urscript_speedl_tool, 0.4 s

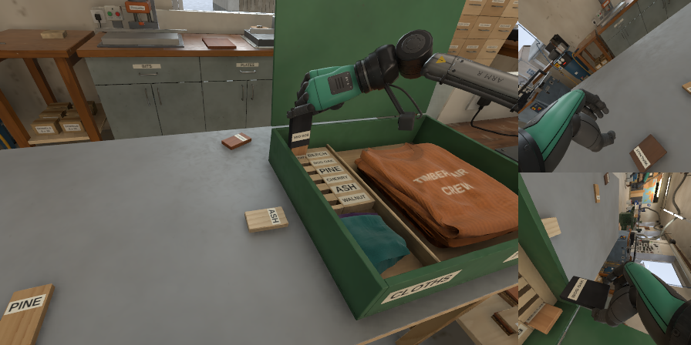R 112 221 500, -29 68 67, -91 1 -40, 33, tips 15 13 124, 15 77 125, 6 45 62, -10 42 56, -22 41 51. L -557 243 13, -6 99 12, 43 13 -90, 35, tips 15 -22 124, 21 -72 125, 4 -71 125, -13 -72 122, -28 -74 109. Base. Head -18 28. Camera 1245, 4 62 78, 100 -6 0

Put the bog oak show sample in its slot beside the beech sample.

speedl(in_tool([0.034, -0.106, 0.108, 0.17, -0.27, 0.15]), a=5) # right
rq_move(208) # right
set_thumb([0.000, 0.000, 0.000]) # right
set_index([0.000, 0.000, 0.000]) # right
set_middle([0.000, 0.000, 0.000]) # right
set_ring([0.000, 0.000, 0.000]) # right
set_little([0.000, 0.000, 0.000]) # right
speedl(in_tool([0.000, 0.000, 0.000, 0.00, 0.00, 0.00]), a=5) # left
rq_move(161) # left
set_thumb([0.000, 0.000, 0.000]) # left
set_index([0.000, 0.000, 0.000]) # left
set_middle([0.000, 0.000, 0.000]) # left
set_ring([0.000, 0.000, 0.000]) # left
set_little([0.000, 0.000, 0.000]) # left
set_base([0.000, 0.000, 0.000])
set_head([0.00, 0.00])
